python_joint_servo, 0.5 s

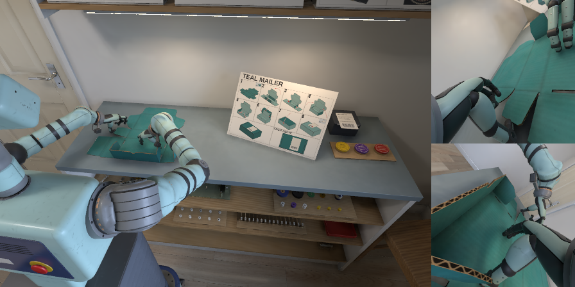R joints 52 26 -41 77 87 -72 -23, 546 -37 13, 18 -1 -98, 17 99 2, 81, tips 13 -9 103, 17 84 105, 3 90 105. L joints 50 35 -39 71 71 -49 7, 636 147 18, 18 -13 -98, -80 56 -22, 31, tips 9 -9 91, 13 -69 92, 5 -36 63. Torso joints 279. Base. Camera -208 -455 820, 70 10 -71, 13 -99 -1
right.servo_j([0.911, 0.461, -0.719, 1.347, 1.516, -1.263, -0.404])
right.gripper.move(0.081)
right.move_thumb(0.013, -0.009, 0.103)
right.move_index(0.017, 0.084, 0.105)
right.move_middle(0.003, 0.090, 0.105)
left.servo_j([0.870, 0.611, -0.675, 1.240, 1.231, -0.850, 0.125])
left.gripper.move(0.031)
left.move_thumb(0.009, -0.009, 0.091)
left.move_index(0.013, -0.069, 0.092)
left.move_middle(0.005, -0.036, 0.063)
torso.move(0.279)
base.move(0.000, 0.000, 0.000)

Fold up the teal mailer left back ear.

right.servo_j([0.909, 0.451, -0.730, 1.325, 1.502, -1.261, -0.412])
right.gripper.move(0.069)
right.move_thumb(0.016, -0.006, 0.102)
right.move_index(0.020, 0.073, 0.107)
right.move_middle(0.004, 0.091, 0.105)
left.servo_j([0.934, 0.604, -0.705, 1.306, 1.237, -0.910, 0.081])
left.gripper.move(0.029)
left.move_thumb(0.016, -0.011, 0.091)
left.move_middle(0.005, -0.036, 0.062)
